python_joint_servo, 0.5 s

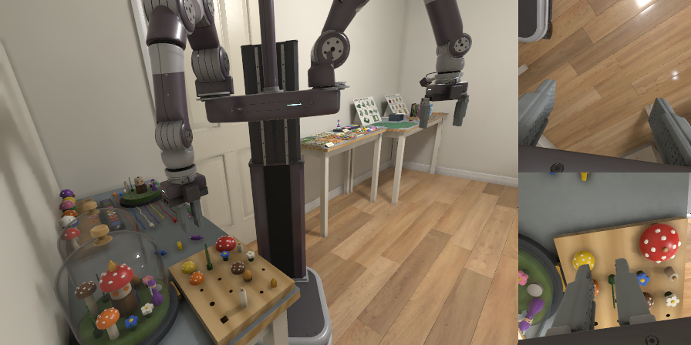R joints 3 31 66 70 -3 13 -46, 386 -208 903, -1 -1 -100, -71 70 0, 24. L joints 89 24 30 102 0 25 -89, 68 547 1057, 0 0 -100, 0 100 0, 94. Torso joints 879. Base. Camera 879 25 1199, -94 -10 -32, -8 99 -8
right.servo_j([0.056, 0.545, 1.155, 1.223, -0.050, 0.227, -0.802])
right.gripper.move(0.024)
left.servo_j([1.550, 0.418, 0.523, 1.772, -0.001, 0.429, -1.549])
left.gripper.move(0.094)
torso.move(0.879)
base.move(0.000, 0.000, 0.000)

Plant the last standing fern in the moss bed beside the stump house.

right.servo_j([-0.062, 0.694, 1.050, 1.079, 0.011, 0.323, -0.801])
left.servo_j([1.550, 0.417, 0.523, 1.773, -0.001, 0.430, -1.550])
